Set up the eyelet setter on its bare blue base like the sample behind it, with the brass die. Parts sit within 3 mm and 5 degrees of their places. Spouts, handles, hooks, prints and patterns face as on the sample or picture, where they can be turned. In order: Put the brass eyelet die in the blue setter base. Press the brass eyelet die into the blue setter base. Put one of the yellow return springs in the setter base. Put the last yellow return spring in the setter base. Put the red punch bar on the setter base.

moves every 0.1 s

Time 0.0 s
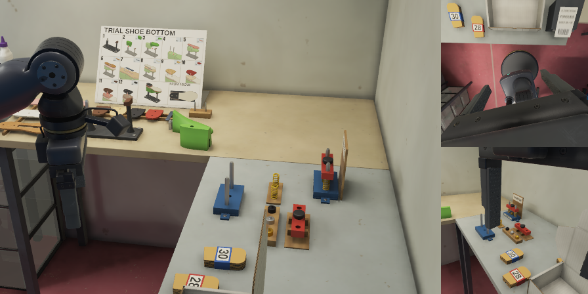C527 R444622434500600499517499401110e364589426

hold
B501503500
B505510500
B511520500
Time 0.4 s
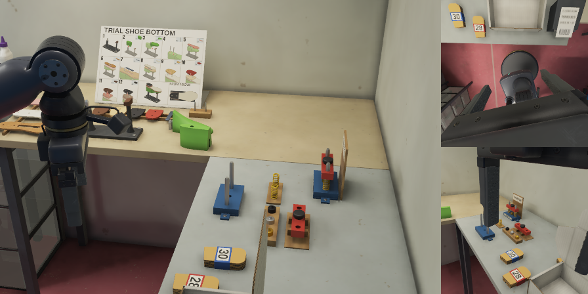C527 R444622437500600499517499401110e365589427

B516529500
B520538500
B524545500
B527551500
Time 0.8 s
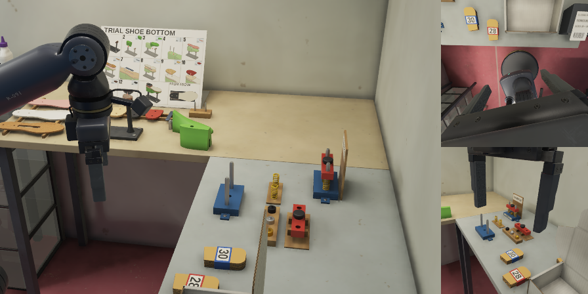C527 R451622456500600499517499401110e371589444

B529555500
B531558500
B531557500
B531557499
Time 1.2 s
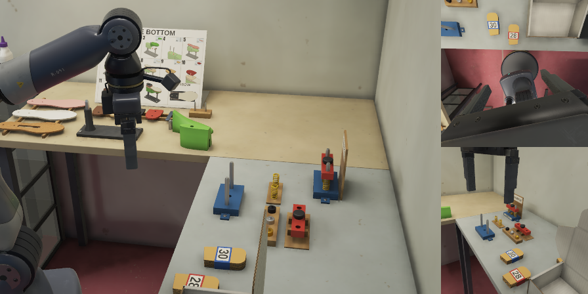C527 R460622483500600499517499401110e380589471

B529555499
B526550500
B523544500
B519536500
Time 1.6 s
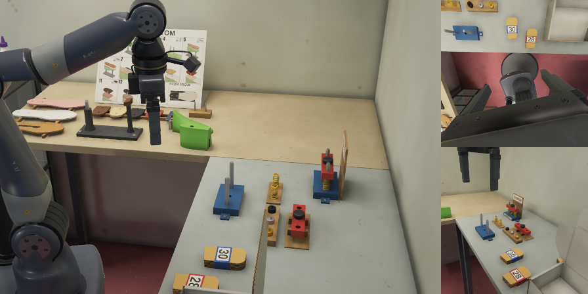C527 R467622505500600499517499401110e387589495

B515528500
B510518500
B505508500
hold
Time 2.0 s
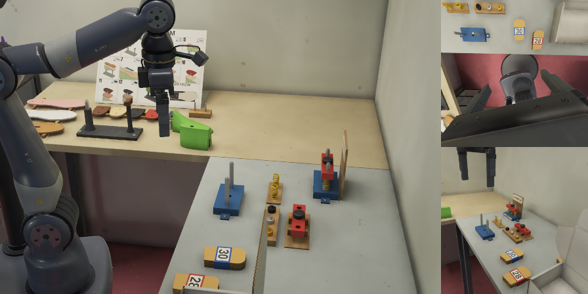C527 R470622512500600499517499401110e391589504

hold
hold
R500500500
hold
hold
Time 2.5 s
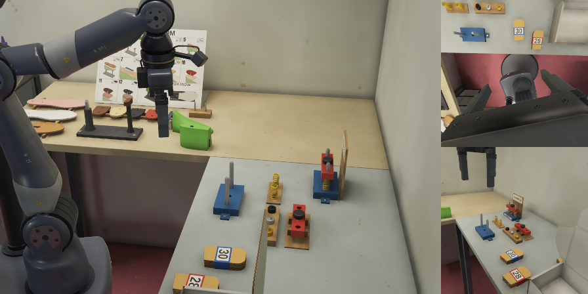C527 R470622512500600499517499401110e391589504

R505503500501497500460
R512507502501493500460
R520511503501489500460
R526515504500485500460
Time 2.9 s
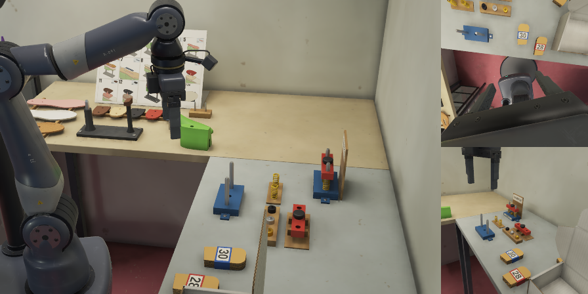C527 R476625513500600500529500404083e394588504

R530517504500483500460
R531518504500483500461
R532518504500483499500
R531518504500482499500
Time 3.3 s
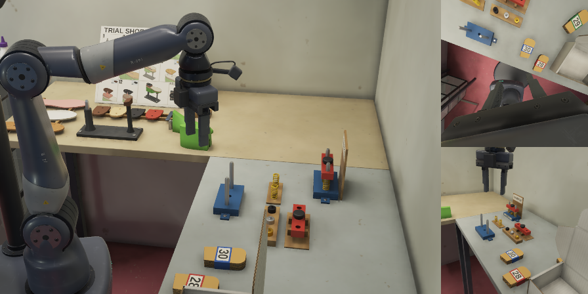C527 R489633515500600500553500415047e406588505

R530518504500482500500
R530517504500483500500
R531517505500482499500
R531518505500482499500
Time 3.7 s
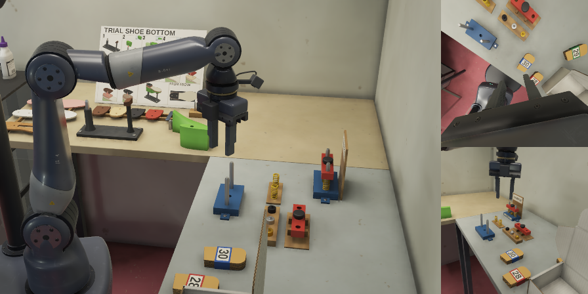C527 R503641517500600500574500433040e419589507

R531519505501482499500
R530519504501483500500
R530521504500483500500
R530524504500483499500
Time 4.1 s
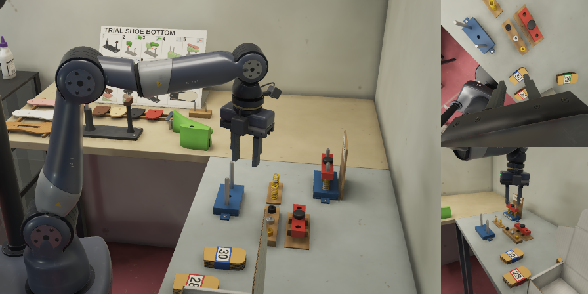C527 R516650520499600500589501454040e432592509

R529528504500483499500
R527533504500484499500
R524538503500486499500
R519540502500489499500
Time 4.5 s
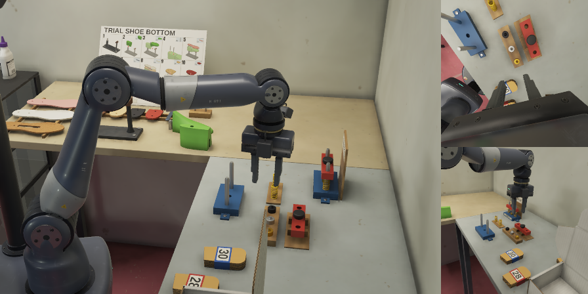C527 R528665521500600500597500476040e444597510

R514542502500491500500
R510542502500494500500
R506538501500497499500
R502531499500498499500
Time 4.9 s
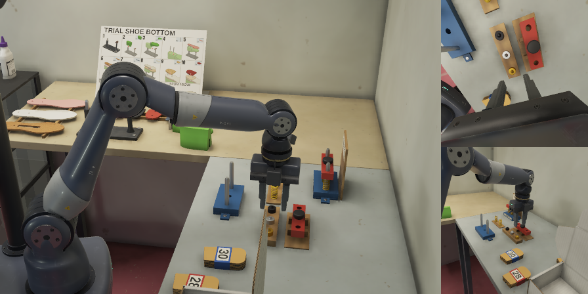C527 R532683522500600500599500484040e451601512

R500521499
R500513499
R499507500
R499503500
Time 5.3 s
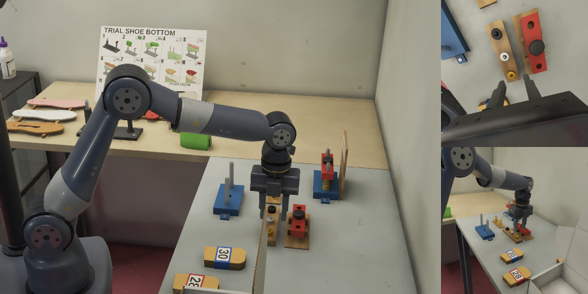C527 R532688522500600500599500485040e453602512

R499501500
hold
hold
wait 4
R499499498
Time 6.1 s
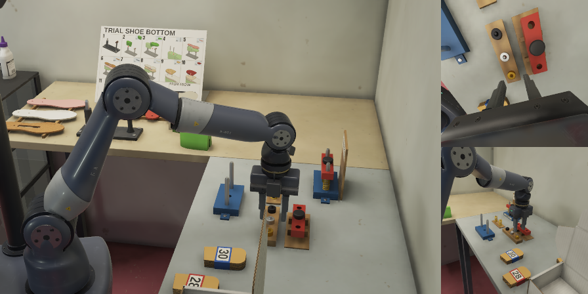C527 R532689522500600500599500485040e453602512

hold
R499499499
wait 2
R497502500
R495506500
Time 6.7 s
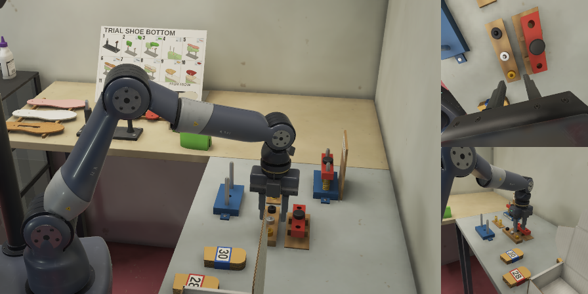C527 R532689522500600500599500485040e453602512

R494511500
R495515500
R497517500
R499517500500500500491
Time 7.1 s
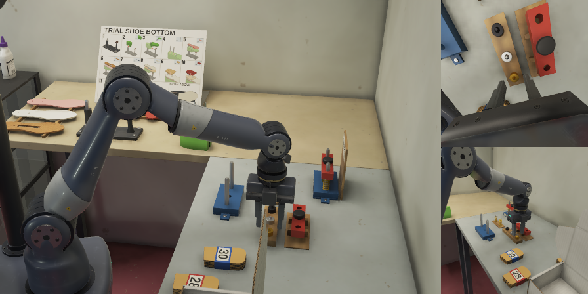C527 R530695522500600500599500485040e454603512

R499514500
R499509499
R499504499
hold
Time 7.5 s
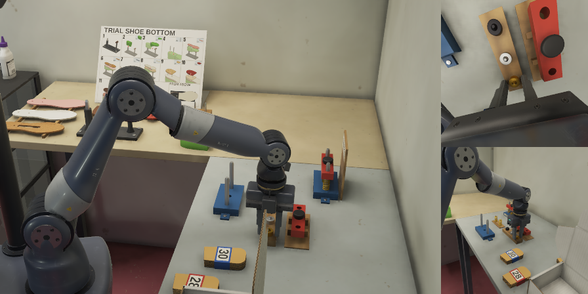C527 R530700522500600500599500485031e455604512

hold
R500500500500500500469
hold
R499499499
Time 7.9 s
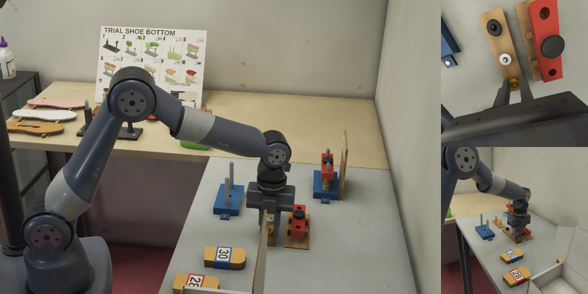C527 R530700522500600500599500485021e455604512

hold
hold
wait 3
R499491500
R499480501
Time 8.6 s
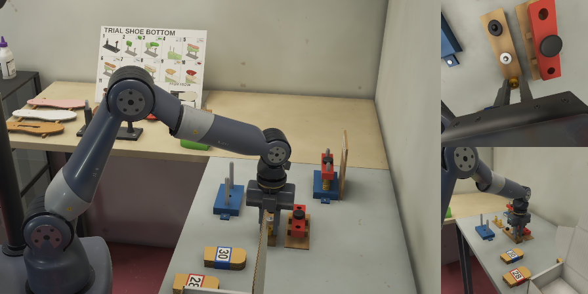C527 R530697522500600500599500485020e455604512

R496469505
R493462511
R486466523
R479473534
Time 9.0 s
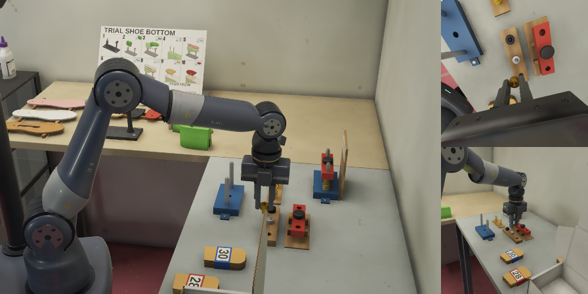C527 R526683530500600499599500485020e448600513

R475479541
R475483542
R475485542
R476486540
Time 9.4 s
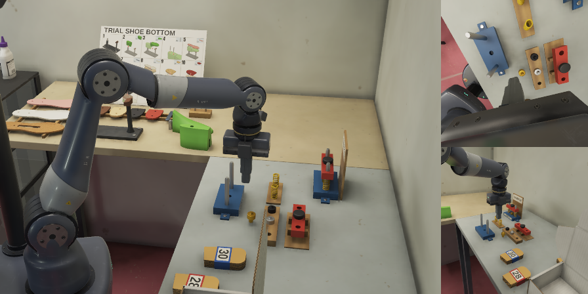C527 R515676548500600499599499485000e440596518

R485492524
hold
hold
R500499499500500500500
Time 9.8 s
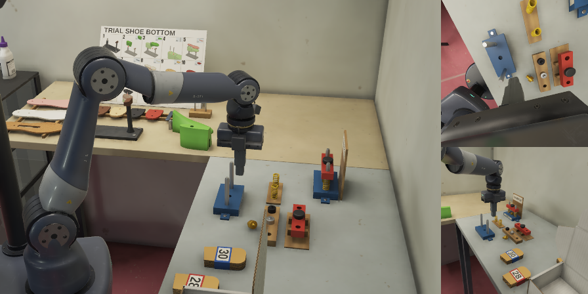C527 R513675552500600499599500485000e438596520

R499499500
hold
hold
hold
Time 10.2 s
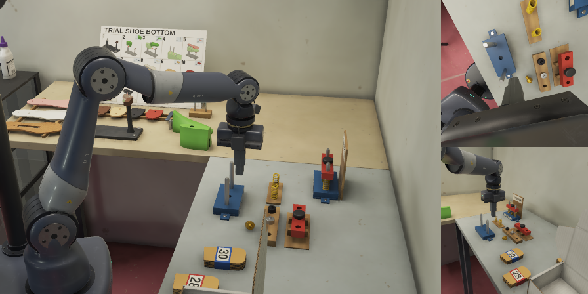C527 R512675552500600499599500485000e438596520

hold
hold
R501502496503498500528
R502504492506496500500
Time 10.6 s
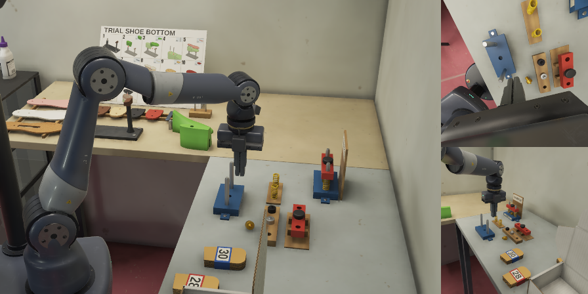C527 R513675551500600502599500487006e438595519

R504507488509494500500
R505510486512491500500
R505512484513490501500
R505511484514490501500
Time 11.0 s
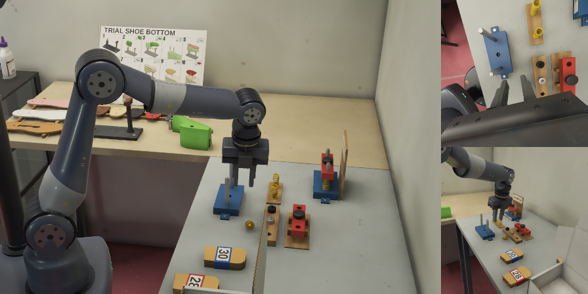C527 R515680545497598519600503500028e439595515

R506511484514490501500
R506510484514490500500
R505510484514490500500
R504511484513490500500
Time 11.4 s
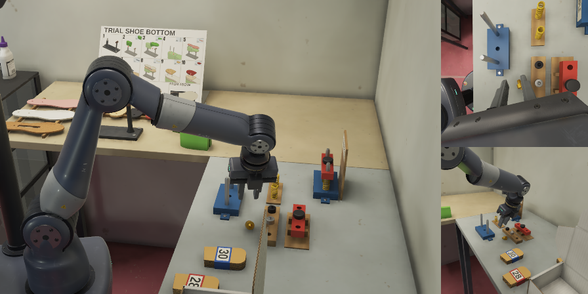C527 R517685539492592539599502516028e445597510

R504513484513490500500
R504514486512492501500
R502517490508494501500
R501519495504497500500
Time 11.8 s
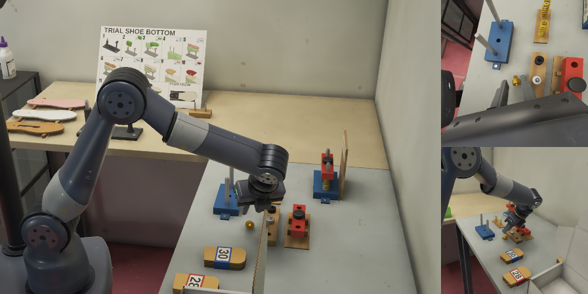C527 R519692534486585551596500527028e453602505

R500513498
R499506499
hold
R499501499
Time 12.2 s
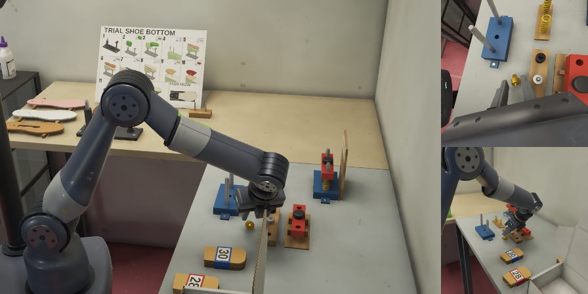C527 R519695534486585551596500527028e455603505

hold
hold
hold
R499502501500501500500
R498506501500502500500
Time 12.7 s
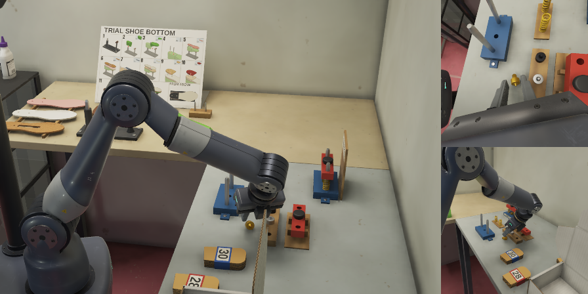C527 R519696534486585551597500526028e455603505

R498509501
R498511500
R499511500
R499510500
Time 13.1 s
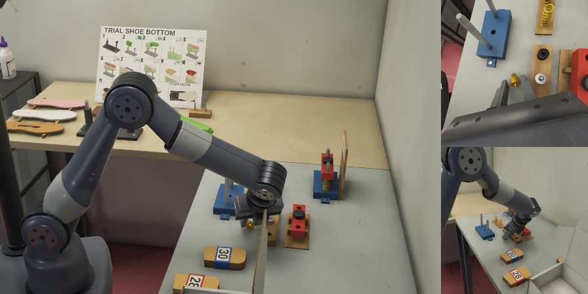C527 R519701534487585551597500525028e456604505

R500507500
R499504499
R499502499
hold
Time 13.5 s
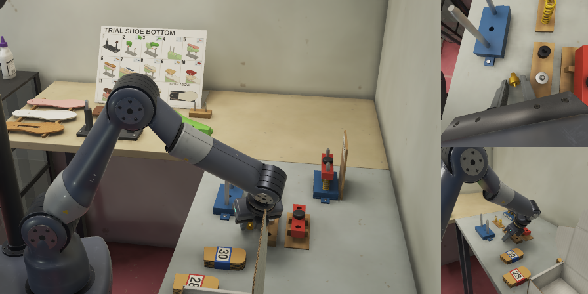C527 R518703534487585551597500525028e457605505

hold
R500499500500500500472
hold
hold
hold
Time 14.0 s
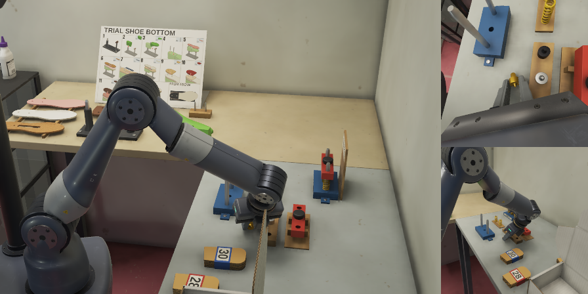C527 R519702534487585551597500525020e457605505

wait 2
R499495499
R499490500500499499500
R499482500497497497500
R499476500494493494500
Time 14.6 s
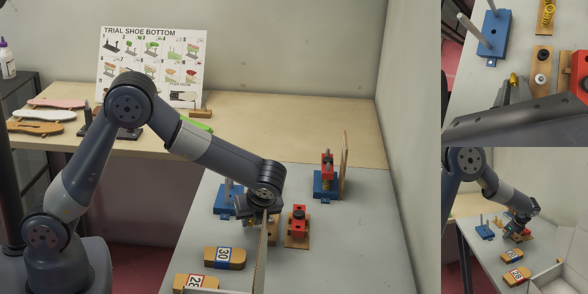C527 R519698534487586550596499527020e455603505

R498475501492490491500
R497477502492489490500
R497478502491489490500
R498478503490488490500
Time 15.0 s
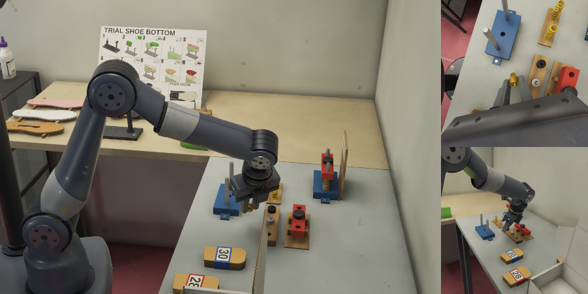C527 R518688534493593537590490542020e446598508

R498478504490488489500
R497479505491488489500
R496481507491488490500
R496484509490488490500
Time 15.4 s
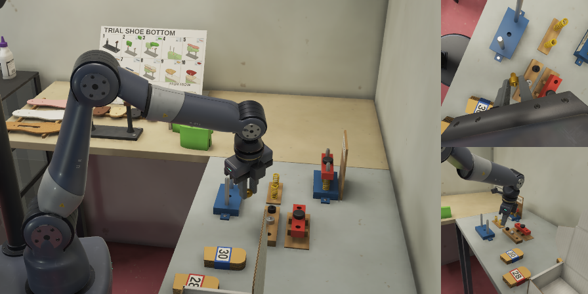C527 R517680537503597522578484560020e437594511

R496486511490488489500
R495488513491488489500
R495491516491488489500
R494493517490489489500
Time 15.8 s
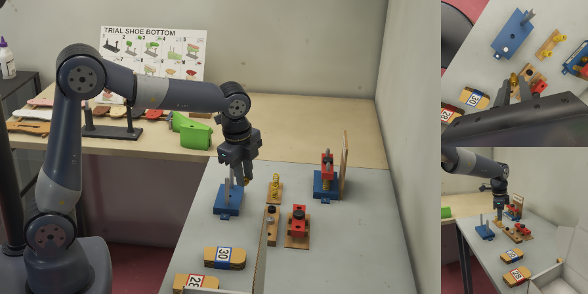C527 R515675543516598510563482576020e429592513

R493494519490489489500
R493496520491488490500
R493496521491488490500
R493496521490488490500
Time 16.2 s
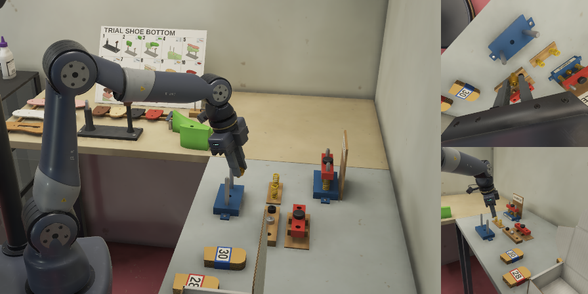C527 R513673552531595500545486588020e424591515

R493497521491488489500
R492500520491488489500
R492506517491489490500
R492514515491490491500
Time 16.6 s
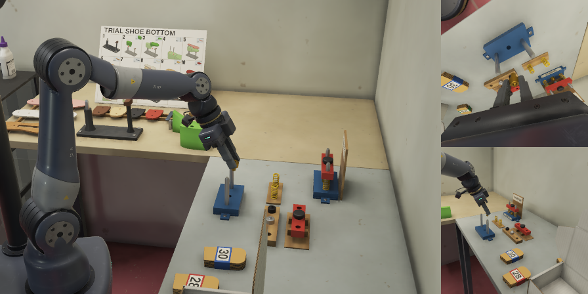C527 R509673560547588493527493596020e420590517

R491525510493491492500
R490534506494492493500
R493534502496495496500
R497530500
